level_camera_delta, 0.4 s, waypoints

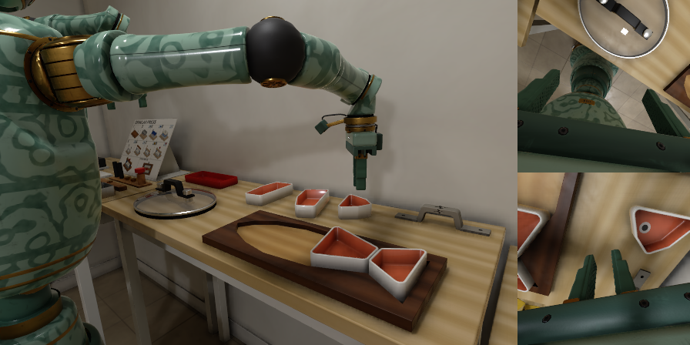R 221 195 669, 0 100 -1, 13 1 99, 22. L -377 -22 875, 0 100 0, 92 0 -39, 110. Base. Camera 309, -2 23 97, 100 7 0

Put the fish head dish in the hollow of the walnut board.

R501538554500499500500 L500500500 B500500500
